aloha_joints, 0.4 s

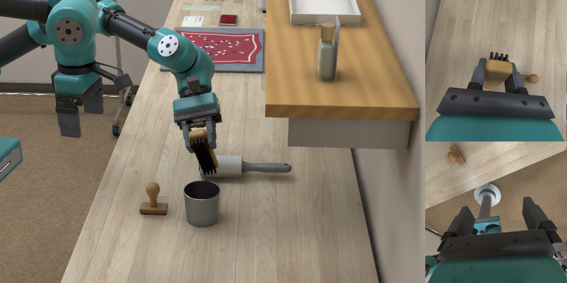R joints -11 25 77 -20 82 15, 633 -293 293, 0 0 -100, 0 -100 0, 94. L joints -24 59 47 24 48 103, 819 -125 178, 30 -72 -62, -95 -20 -24, 37. Camera 1203 -1401 892, -24 85 -47, 96 27 -1
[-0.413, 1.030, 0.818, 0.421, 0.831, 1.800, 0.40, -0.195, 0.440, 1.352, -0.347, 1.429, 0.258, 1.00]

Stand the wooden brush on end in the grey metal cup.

[-0.417, 1.025, 0.891, 0.670, 0.641, 1.790, 0.00, -0.195, 0.440, 1.352, -0.347, 1.428, 0.258, 1.00]
